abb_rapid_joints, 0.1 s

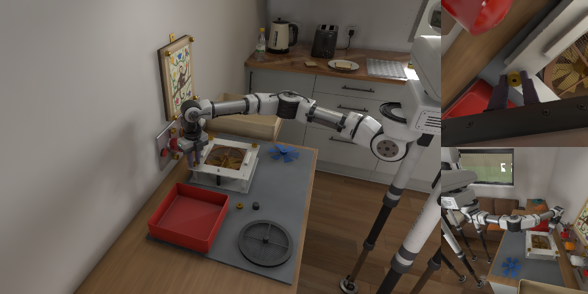R joints 20 95 -90 58 -86 92 -112, 895 107 104, 0 1 -100, -50 -87 -1, 22. Torso joints 584. Base. Camera 487 916 798, 29 -77 -57, -94 -34 0
MoveAbsJ [19.7,94.5,-90.4,57.7,-85.8,91.7,-112.0], vmax, fine, tool0;
g_MoveTo 22.2;
Set_torso [583.8];
Set_base [0.0,0.0,0.0];

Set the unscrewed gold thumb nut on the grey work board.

MoveAbsJ [20.0,94.4,-90.0,58.3,-86.2,91.7,-139.2], vmax, fine, tool0;
g_MoveTo 0.2;
Set_base [-0.1,-0.1,0.0];
